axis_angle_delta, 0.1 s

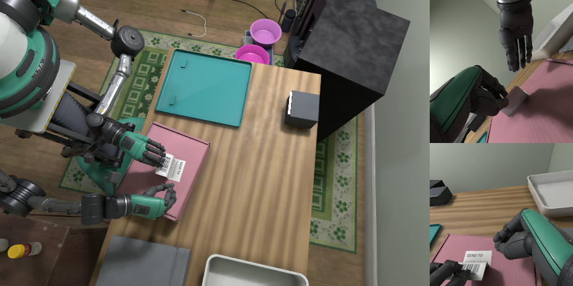R 530 -223 977, 22 65 -73, 95 -31 0, 0, tips 14 40 124, 22 48 125, 4 50 125, -12 51 122, -27 53 109. L 469 -150 961, 66 -3 -75, -70 36 -62, 0, tips 15 -40 124, 20 -54 126, 4 -50 123, -12 -48 121, -27 -50 109. Base. Camera 676 -298 1703, -5 32 -95, 98 21 2

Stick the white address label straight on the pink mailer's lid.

right position: -0.3 1.5 -0.6; rotation: -0.04 -0.02 -1.00 6.2; thumb: 0.1 0.4 -0.1; index: 0.0 0.2 0.0; middle: 0.0 0.0 0.0; ring: 0.0 0.1 0.0; little: 0.0 0.1 0.0
left position: -1.2 0.2 -1.2; rotation: 0.24 0.87 -0.44 2.1; thumb: -0.1 -1.0 -0.3; index: 0.0 0.8 -0.3; middle: 0.0 0.0 0.0; ring: 0.0 0.0 0.0; little: 0.0 0.0 0.0
base: 0.0 0.0 0.0
